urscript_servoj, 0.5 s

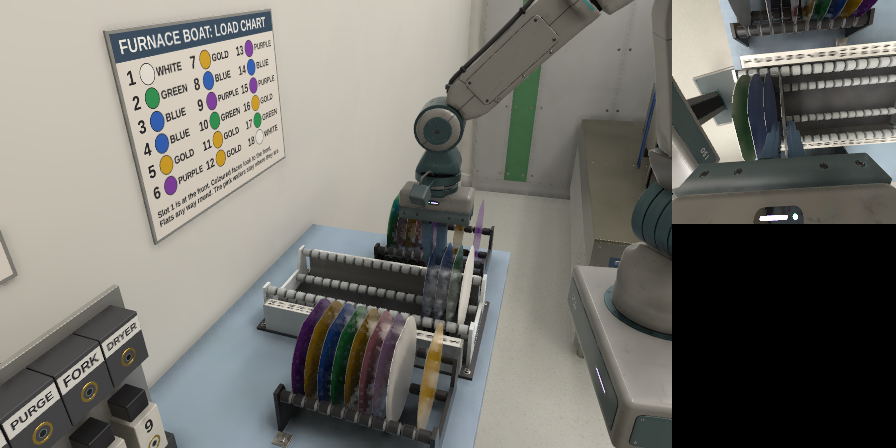R joints -29 10 -28 128 7 44 95, 424 15 151, 0 0 -100, 99 -17 0, 8. Torso joints 532. Base. Camera 404 749 572, 22 -87 -44, -97 -22 -5
servoj([-0.5000, 0.1696, -0.4955, 2.2307, 0.1165, 0.7606, 1.6641])
rq_move(236)
set_torso([0.532])
set_base([0.000, 0.000, 0.0000])

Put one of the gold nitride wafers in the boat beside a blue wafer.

servoj([-0.5188, 0.1162, -0.4994, 2.2007, 0.0755, 0.8348, 1.7091])
rq_move(234)
set_base([0.000, 0.000, -0.0005])
